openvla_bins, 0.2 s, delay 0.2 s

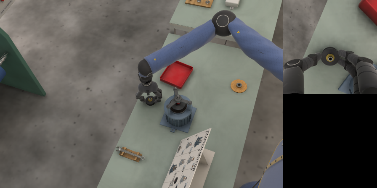R 51 32 1967, 12 54 84, 99 -10 -8, 48, tips 0 -36 176, 15 34 178, -15 35 178. Base. Camera 1700, -11 -54 -84

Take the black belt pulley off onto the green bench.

128 128 128 128 128 128 84 128 115 131 128 139 130 128 139 130 128 128 128
